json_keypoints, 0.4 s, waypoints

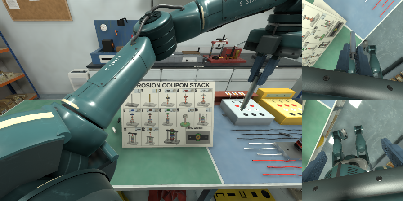R 335 -111 450, 0 0 -100, 0 -100 0, 110. L 534 67 357, 4 -1 -100, -31 -95 -1, 13. Base. Head 44 34. Camera 93 61 502, 60 57 -56, 69 -72 0
{"right": {"points": [334.9, -110.8, 569.7, 334.9, -45.9, 449.7, 334.9, -175.9, 449.7]}, "left": {"points": [529.0, 68.1, 477.2, 528.7, 51.7, 357.2, 539.1, 83.0, 357.4]}, "base": [0.0, 0.0, 0.000], "head": [0.766, 0.595]}

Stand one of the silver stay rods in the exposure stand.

{"right": {"points": [335.0, -110.5, 569.4, 335.0, -45.5, 449.4, 335.0, -175.5, 449.4]}, "left": {"points": [540.4, 55.8, 436.6, 535.6, 43.5, 316.5, 543.7, 69.7, 316.6]}, "base": [0.1, -0.1, 0.000]}
